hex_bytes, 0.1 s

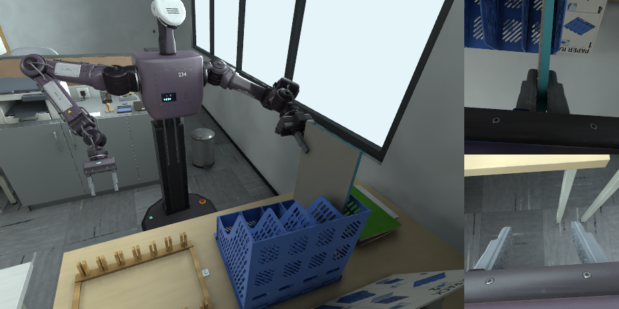R -470 632 722, 26 77 -59, -91 0 -41, 70. L 252 368 644, 31 42 -85, 94 0 34, 10. Base. Camera 728, 2 53 85, 100 -4 0

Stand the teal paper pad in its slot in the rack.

8008008008008008005DB8C783387D83081E7D8FED800800800
